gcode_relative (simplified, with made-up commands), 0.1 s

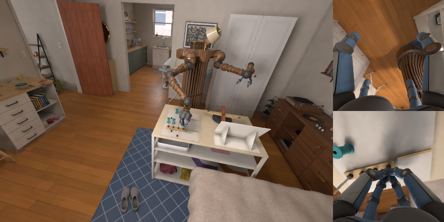R 687 -589 890, 0 0 -100, 100 -6 0, 5, tips 0 -12 180, 13 0 180, 0 13 180, -12 0 180. L 251 663 1080, 0 0 -100, 95 -31 0, 195, tips 0 110 179, 110 0 179, 0 -110 179, -110 0 179. Base. Camera 1700 -1247 1790, -78 34 -53, 37 93 6

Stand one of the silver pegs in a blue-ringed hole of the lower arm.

T1 G91 G1 X0.0 Y0.0 Z0.0 A0.0 B0.0 C0.0 S0.0
T1 M100 (thumb) 0.0 4.7 -2.2
T1 M100 (index) 0.4 0.0 -2.5
T1 M100 (middle) 0.0 -6.2 -3.1
T1 M100 (ring) 0.5 0.0 -3.0
